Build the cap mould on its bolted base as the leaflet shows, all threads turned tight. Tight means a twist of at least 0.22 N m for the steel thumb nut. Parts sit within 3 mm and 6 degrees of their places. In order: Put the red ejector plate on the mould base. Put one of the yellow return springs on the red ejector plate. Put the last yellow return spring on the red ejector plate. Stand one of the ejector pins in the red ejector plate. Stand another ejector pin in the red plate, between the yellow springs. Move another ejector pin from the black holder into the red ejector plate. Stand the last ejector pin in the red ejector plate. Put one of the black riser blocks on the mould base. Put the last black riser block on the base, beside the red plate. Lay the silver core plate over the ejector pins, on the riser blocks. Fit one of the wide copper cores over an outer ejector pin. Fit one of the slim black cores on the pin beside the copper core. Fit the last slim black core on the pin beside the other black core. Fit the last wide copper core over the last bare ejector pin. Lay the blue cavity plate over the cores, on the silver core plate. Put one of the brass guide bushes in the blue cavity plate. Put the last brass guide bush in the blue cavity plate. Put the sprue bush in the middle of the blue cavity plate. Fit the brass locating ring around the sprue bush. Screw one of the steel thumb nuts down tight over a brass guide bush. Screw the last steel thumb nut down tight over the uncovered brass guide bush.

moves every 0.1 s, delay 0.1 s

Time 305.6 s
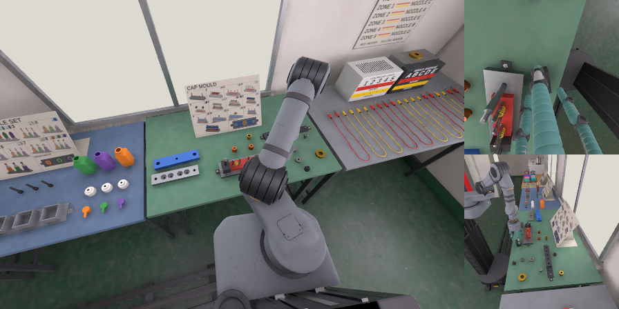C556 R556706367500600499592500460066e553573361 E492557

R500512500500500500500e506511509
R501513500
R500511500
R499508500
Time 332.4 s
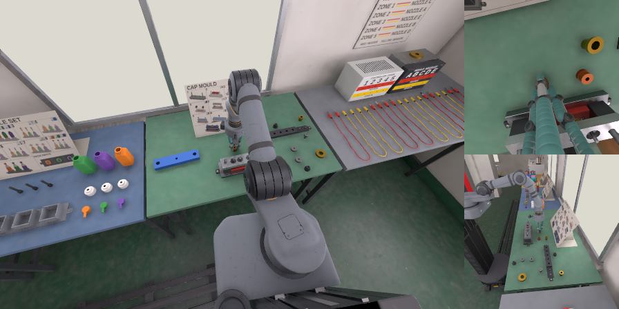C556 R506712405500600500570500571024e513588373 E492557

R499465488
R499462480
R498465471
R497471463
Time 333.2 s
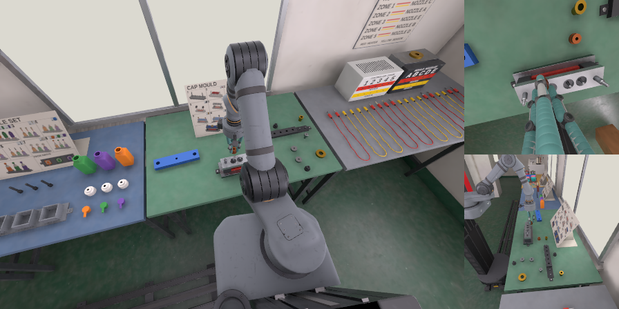C556 R505687383500600501570500571024e512561357 E492557

R499502485
R500507494500500500500
R500506498
hold
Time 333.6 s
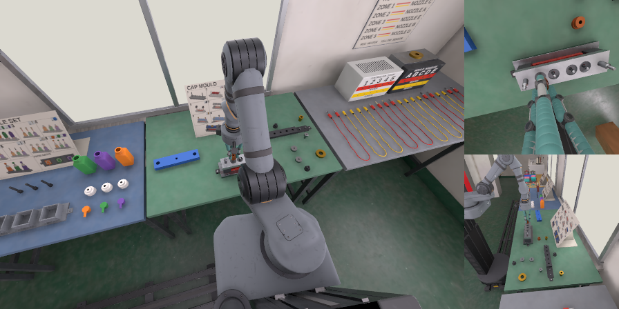C556 R505688375500600500570500571024e510559354 E492557

hold
hold
hold
R500502500
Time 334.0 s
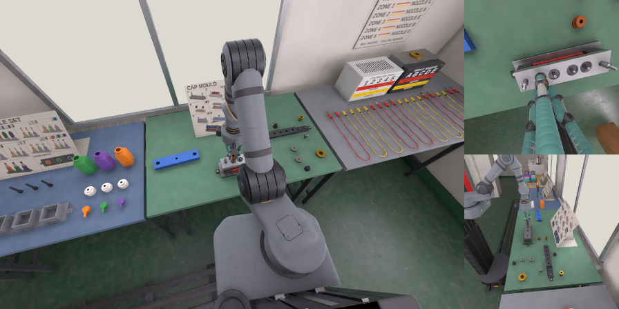C556 R505688375500600501570500571024e510559355 E492557

R499504500
R499505500
R500505500
R500505500
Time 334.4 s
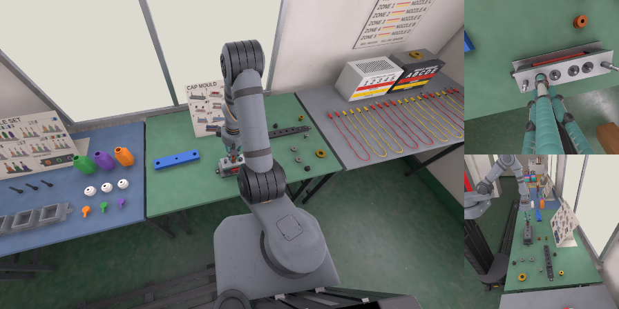C556 R505690375500600500570500571024e510560356 E492557

R500505500
R500505500
R500505500
R500505500
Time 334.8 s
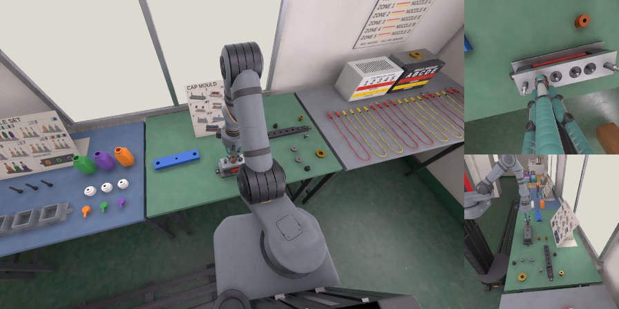C556 R505692375500600500570500571024e509562357 E492557

R500505500
R500505500
R500505500
R500500500
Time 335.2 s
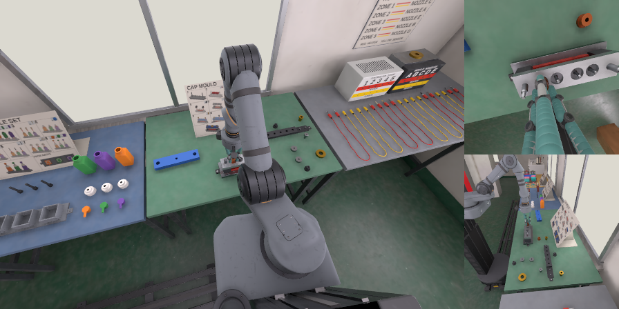C556 R505694375500600500570500571024e509564359 E492557

hold
hold
hold
hold
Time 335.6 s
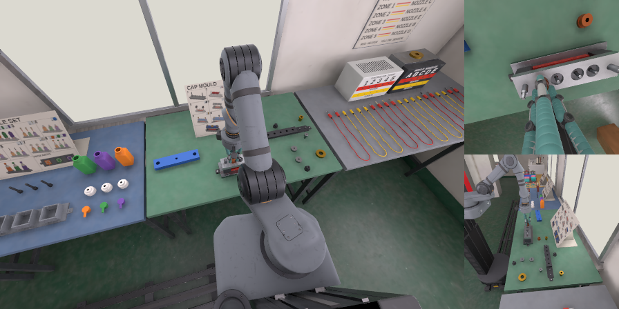C556 R505695375500600500570500571024e509564359 E492557

R500499500
hold
R500499500
R500498500
R500499500
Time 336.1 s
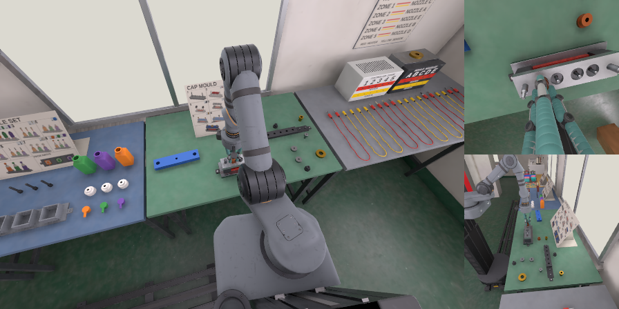C556 R505694375500600500570500571024e509564359 E492557

R500501500
R500502501
hold
R500503500501500500500
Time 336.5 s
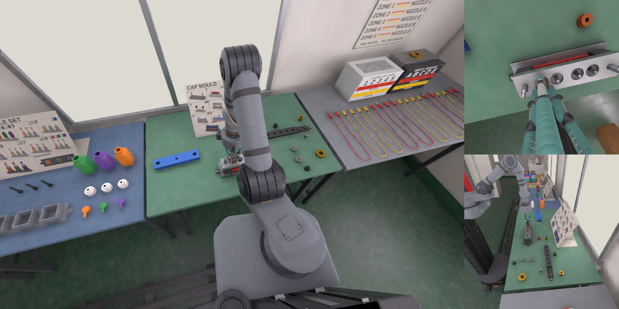C556 R505694375500600500570500571024e509564359 E492557

R500504500
R500504500
R500504500
R500503500
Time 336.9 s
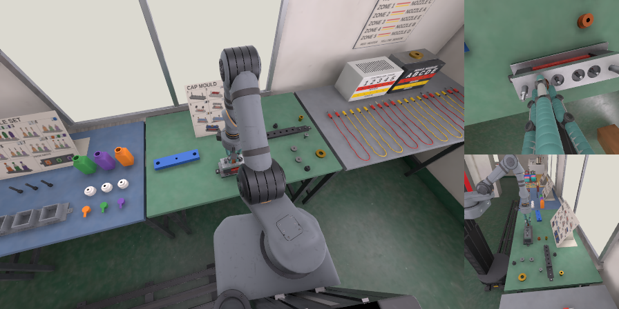C556 R505696375500600501570499571024e509565360 E492557

hold
R500500500
hold
R500500500500500500510
hold
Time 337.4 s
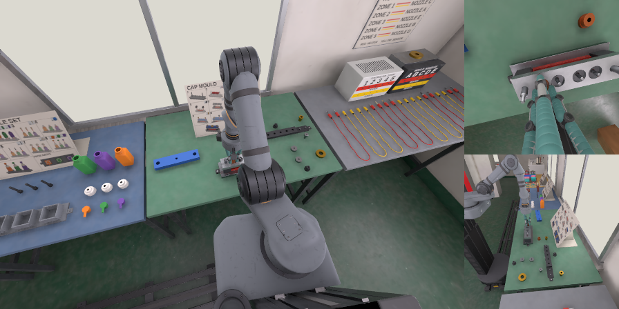C556 R505697375500600501570499571024e508566360 E492557

hold
hold
hold
R500498500
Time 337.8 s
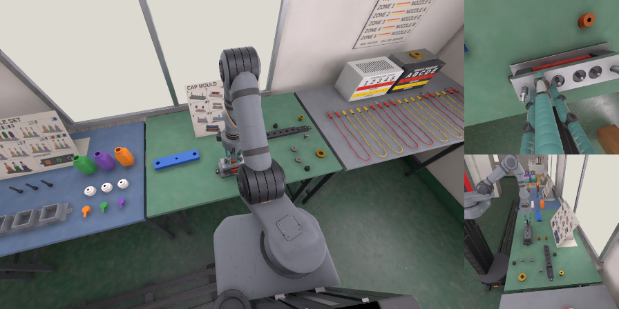C556 R505697375500600501570499571034e508566360 E492557

R500494500
R502486501
R505478505
R514482515
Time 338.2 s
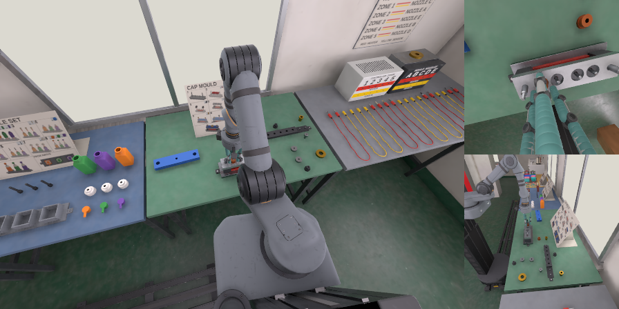C556 R505694375500600501570499571034e509563358 E492557

R526494528501500500500
R534503538503500500500
R536506541504500499500
R536507540504500499500
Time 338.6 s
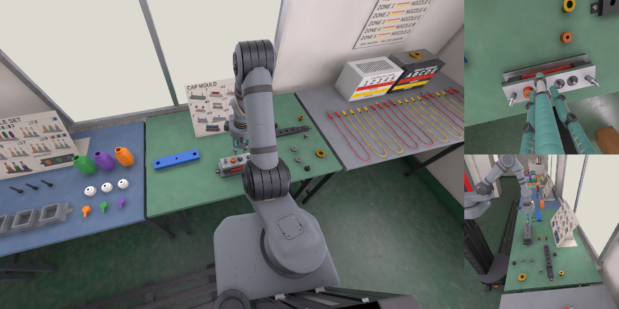C556 R515690387500600503570498571034e519562360 E492557

R535507539505500499500
R536507540505500499500
R536507540505499499500
R536507540506499499500
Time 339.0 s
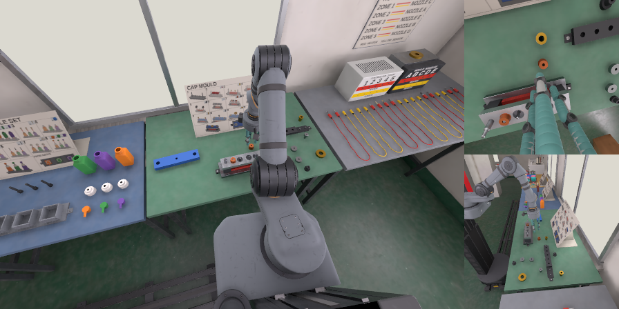C556 R530693405501600509570493571034e530569368 E492557

R536507540506500499500
R536507540505500499500
R535507541505500499500
R535507541506500499500
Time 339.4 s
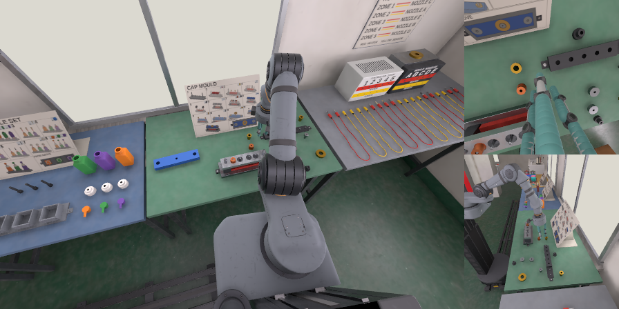C556 R546696422502599516569487571034e542577374 E492557

R536506540506500499500
R535506539506499499500
R533506538505499499500
R528507532504500499500
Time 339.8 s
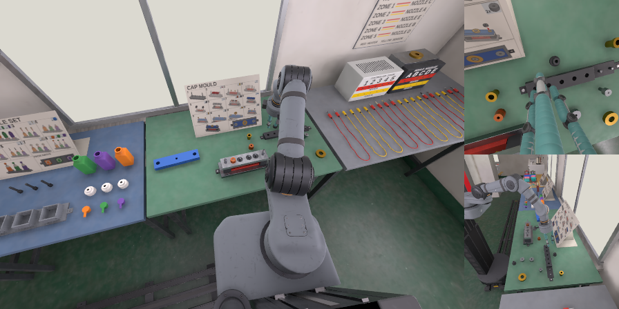C556 R561699440504597522569481570034e552590378 E492557

R520509524
R511510515502500500500
R505511507
R502508503
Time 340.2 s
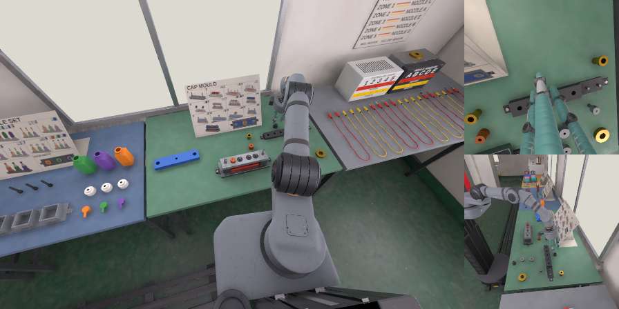C556 R570702450504597525569479570034e559604380 E492557

R501503502
hold
hold
R499505500
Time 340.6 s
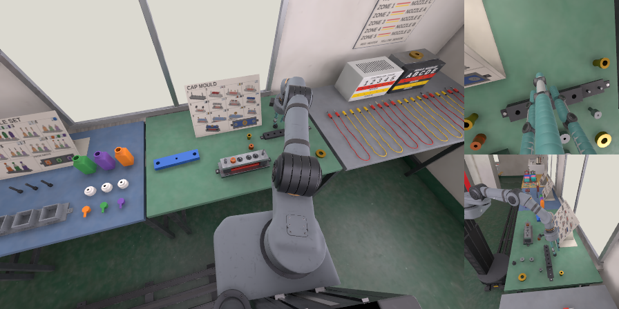C556 R571704451504597526568478570034e559607380 E492557

R498511499
R499516499
R500517500
R500514500
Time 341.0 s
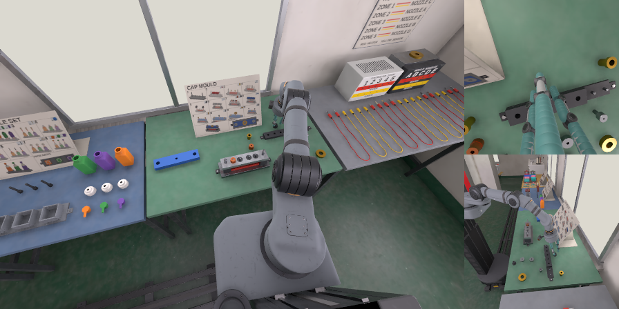C556 R571710451504597526568479570034e559610380 E492557

R500509500
R500505500
hold
hold
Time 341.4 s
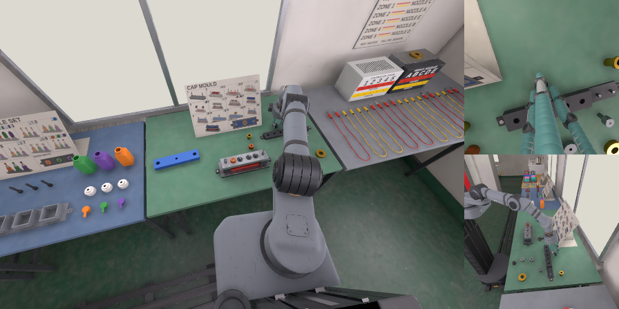C556 R571713451504597526568478570034e559615380 E492557

R500500500499500500500
hold
R500500500
hold
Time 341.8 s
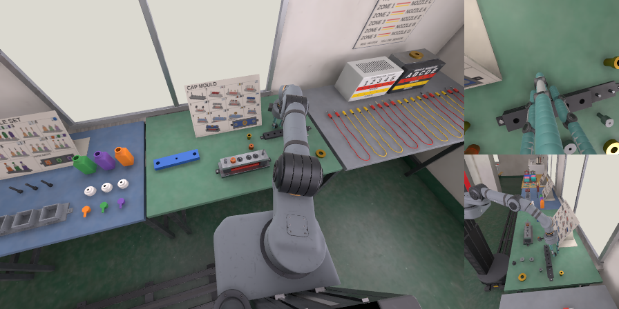C556 R571713451504597525568479570034e559617380 E492557

R499500500500500500479
hold
hold
hold
hold
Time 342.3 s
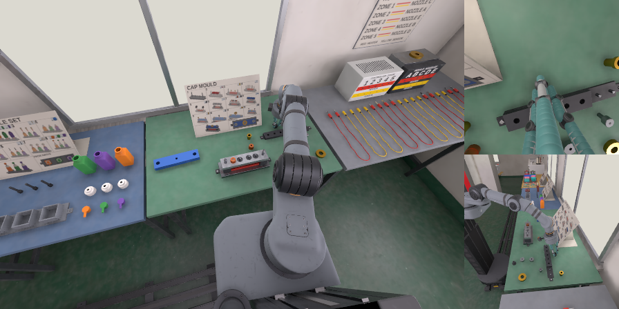C556 R570713451504597525568479570019e559617380 E492557

hold
hold
R500500500500500500492
hold
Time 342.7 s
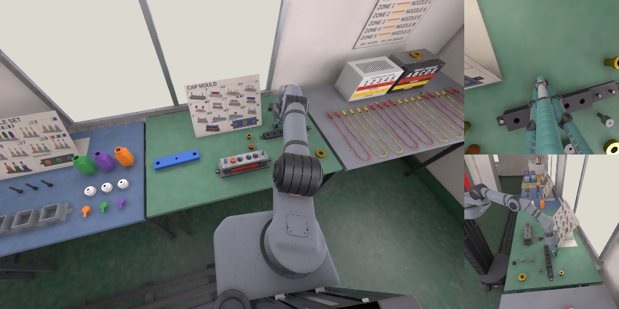C556 R570713451504597525568479570018e559617380 E492557

hold
R500498501
R500494500
R499490499
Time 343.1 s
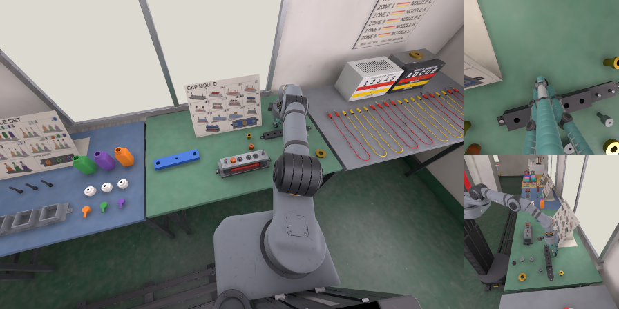C556 R570713451504597525568479570018e559616380 E492557

R494483492
R487477484500499500500
R478479472499497500500
R470484461497496501500
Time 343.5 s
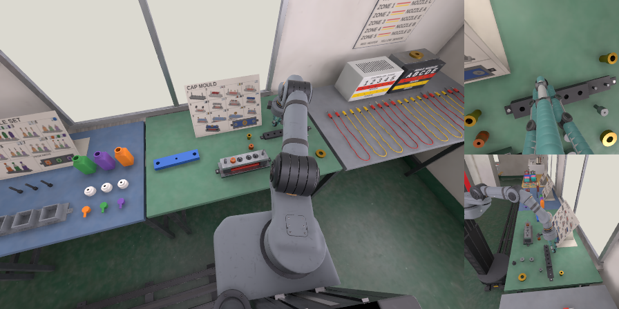C556 R566705446504596526568478570018e557602380 E492557

R467488457496495501500
R467489457496495500500
R467489458496495500500
R467488458495495500500
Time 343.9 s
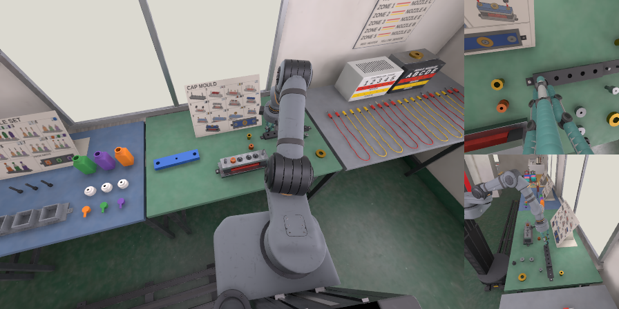C556 R553699428502597524562480576018e549582376 E492557

R467489458495494501500
R467489458496494501500
R468489458496495500500
R467489458496495500500
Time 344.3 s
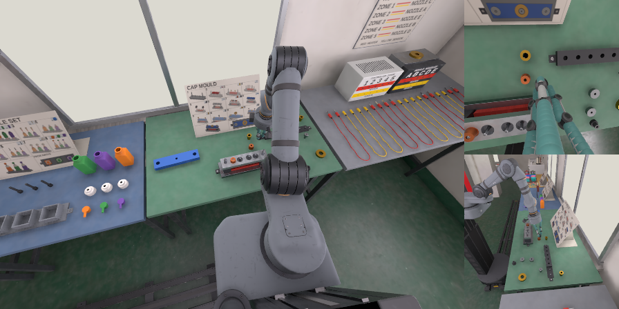C556 R539693410499598520556484581018e540570370 E492557

R467489458496494500500
R467488459497494500500
R468488460497495500500
R469489461497496500500
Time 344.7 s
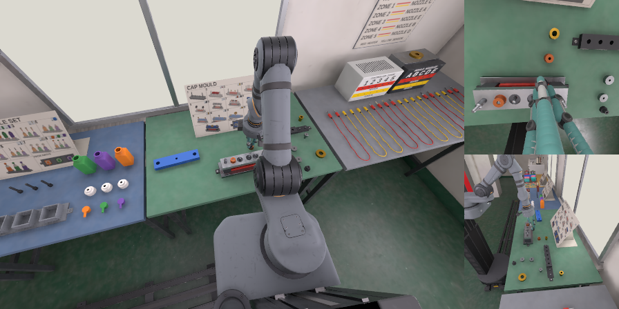C556 R524688392498599516549486586018e529561362 E492557

R473493466497497500500
R479497473498498500500
R488504484
R495508494
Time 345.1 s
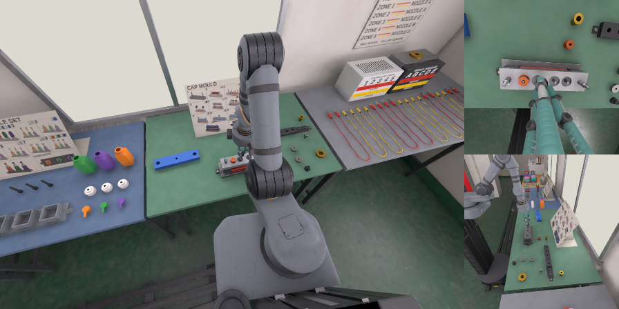C556 R514686378498599514545488589018e520555354 E492557

R498506499499500500500
hold
hold
hold
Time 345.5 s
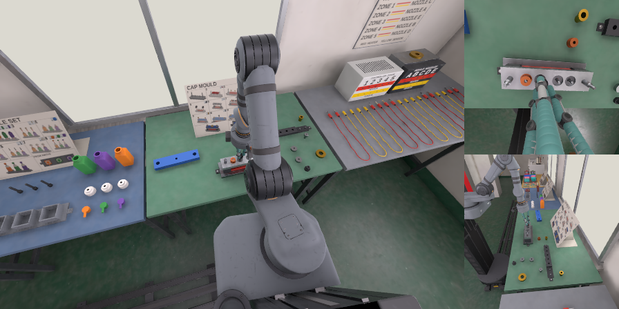C556 R513688377498599513545489589018e518557355 E492557

R500501500
R500503499
R500505499
R500505499501500500500
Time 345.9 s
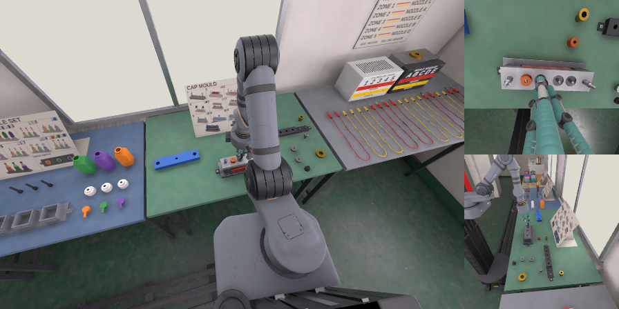C556 R513689377498599513545489589018e518557356 E492557

R500505500
R500505500
R500505500
R500505500501500500500
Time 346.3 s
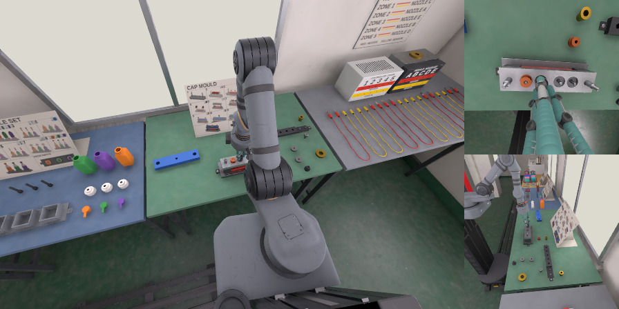C556 R513691377498599514545489588018e517559358 E492557

R500505500
R500505500
R500505500501500500500
R500505501
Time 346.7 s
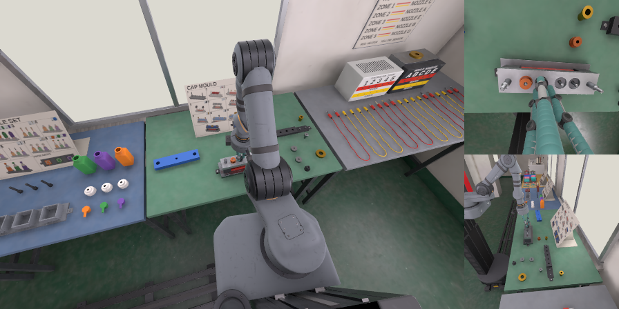C556 R513693377498599515545488588018e517562360 E492557

R500505500
R500505500
R500505500
R500504500
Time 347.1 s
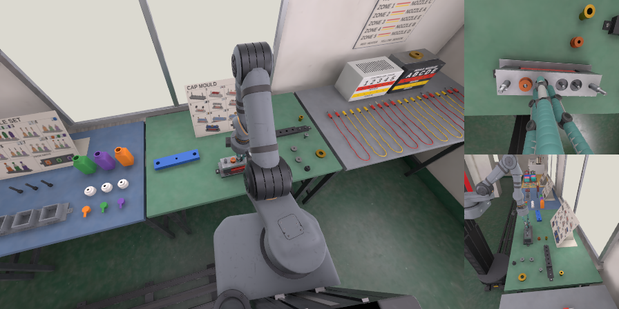C556 R513696377498599516545487588018e516564361 E492557

hold
hold
R500500500
hold
hold
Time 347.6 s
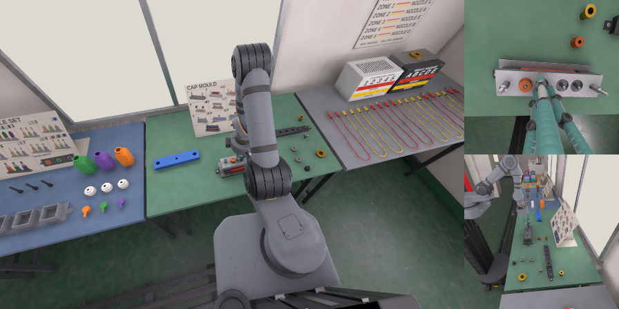C556 R513696377498599516545487588018e516565362 E492557

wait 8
R500500500501500500515
R500501500
hold
hold
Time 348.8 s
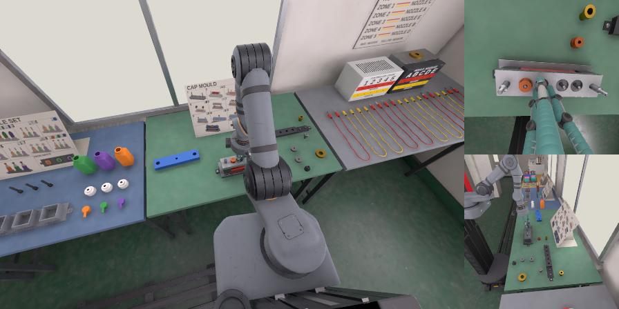C556 R513696377498599517545486588017e516565362 E492557

hold
hold
hold
hold
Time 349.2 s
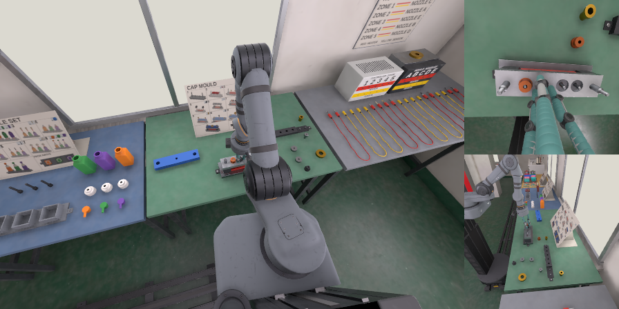C556 R513697377498599516545486588028e516565362 E492557

R501499500
R501495500
R501490500
R501481500e509482486
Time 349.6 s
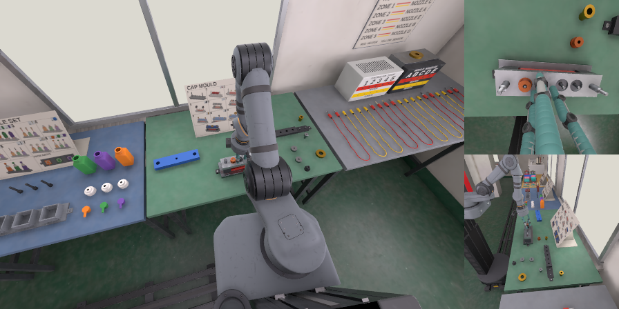C556 R514696377498599517545486588033e516564361 E492557

R506473500e516477481
R522466497499500501500e531470475
R537470497498501501500
R546486498497501500500
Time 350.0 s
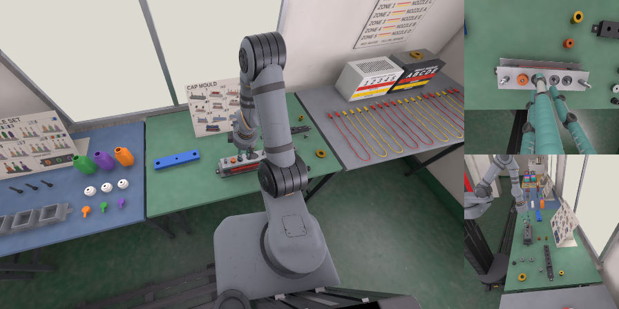C556 R518685377498599516545486588033e523555354 E492557

R551500499497501500500
R556507499497502500500
R557506498497502500500e552507500
R554505497497502500500e552508495
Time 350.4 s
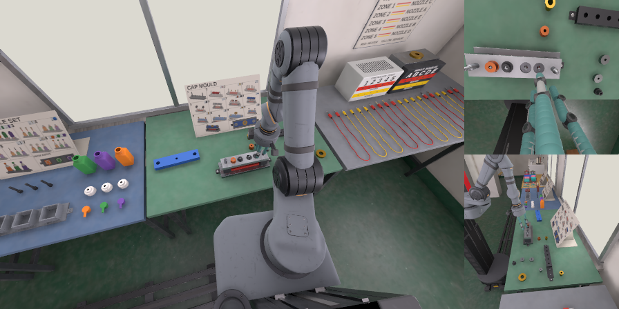C556 R540683377498599513547490588033e543552353 E492557

R554506497497502500500e550509494
R554506498497502500500
R554506499497502500500
R554506499497502499500
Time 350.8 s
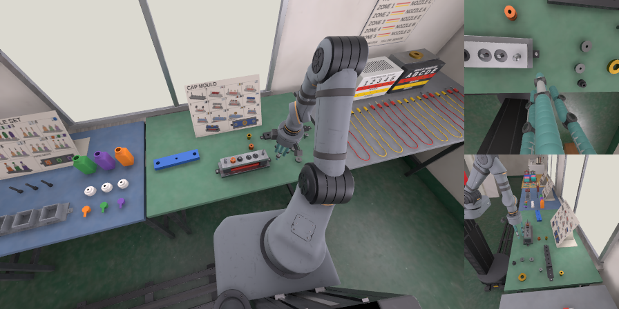C556 R563685376499600508549494587033e565556352 E492557

R554506498497502499500
R554507498497502499500
R553511498497502499500
R546520498498502499500
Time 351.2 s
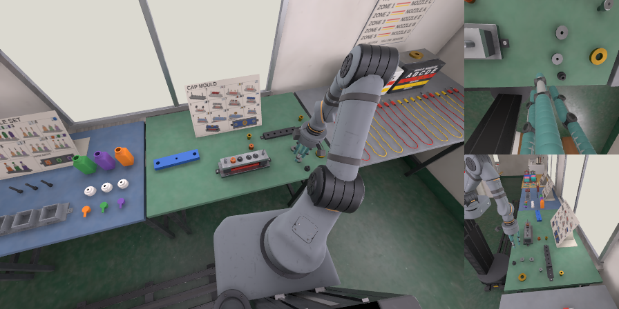C556 R588688376499600503552498586033e583560351 E492557

R537528499499502499500
R523529500
R511525500500500499500
R503519500
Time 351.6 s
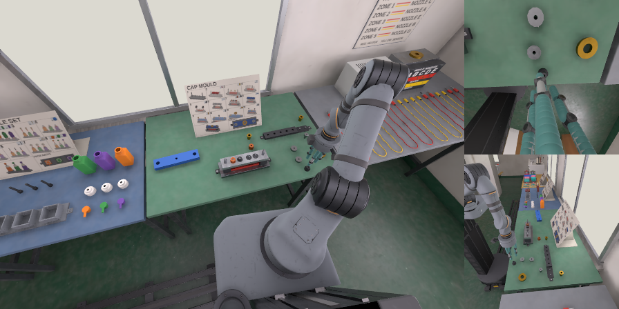C556 R604699375499600500554500584033e595571354 E492557

R500513501
R500506500
hold
hold
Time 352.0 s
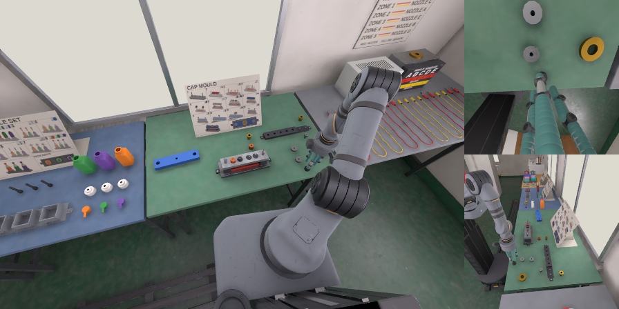C556 R605705376500600500553500585033e597576356 E492557

R499500500
hold
hold
hold
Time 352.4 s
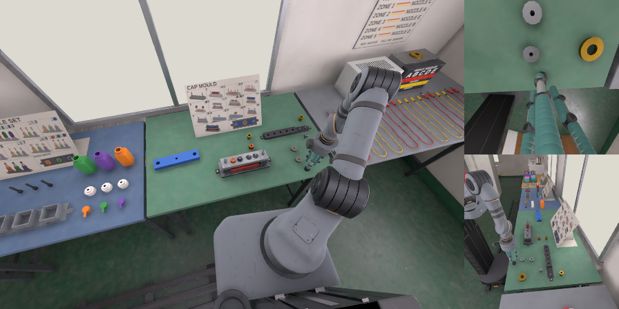C556 R605705376500600500553500585033e597576356 E492557

hold
R500506500
R501512500
R502515500
R502516500
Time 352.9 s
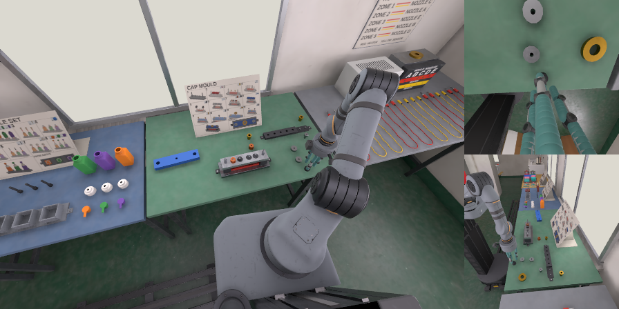C556 R605708376500600500553500585033e597578358 E492557

R501513500
R500509501
R500505500
hold
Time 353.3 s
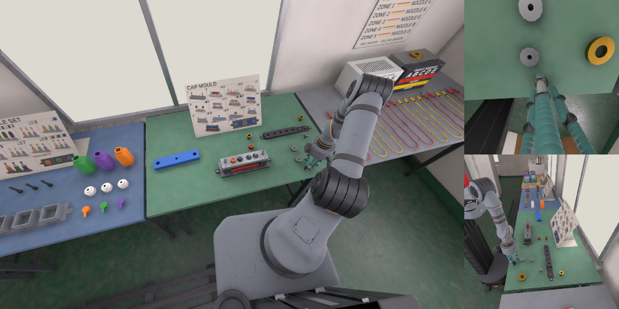C556 R605714376500600500553500585033e598583359 E492557

hold
hold
hold
hold
R500500500500500500480
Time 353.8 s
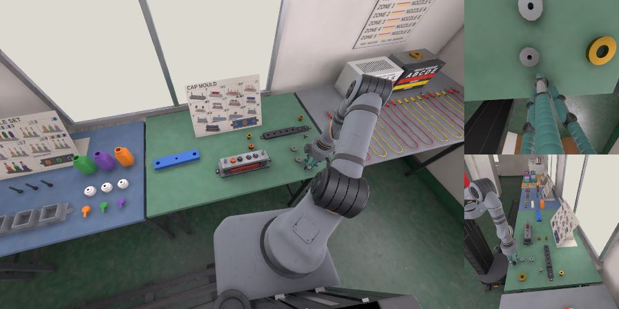C556 R605714375500600500553500585033e598584359 E492557

hold
hold
hold
hold
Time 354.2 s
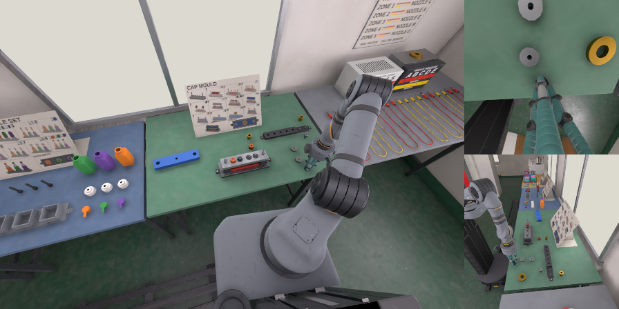C556 R605714375500600500553500585018e598584359 E492557

hold
R499500501500500500493
hold
R500500500
